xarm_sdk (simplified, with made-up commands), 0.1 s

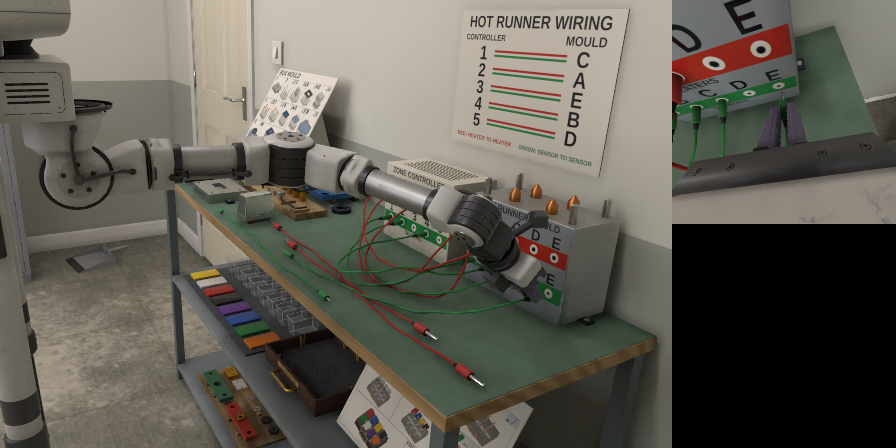R 927 -358 67, 71 1 -71, -1 -100 -2, 10. Base. Camera 147 -995 505, 48 82 -32, 87 -50 3
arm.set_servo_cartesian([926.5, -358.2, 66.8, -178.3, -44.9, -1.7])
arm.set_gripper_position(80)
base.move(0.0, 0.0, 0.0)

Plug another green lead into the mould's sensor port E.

arm.set_servo_cartesian([928.9, -358.7, 65.7, -178.6, -44.9, -1.8])
arm.set_gripper_position(0)
base.move(0.2, 0.0, 0.0)
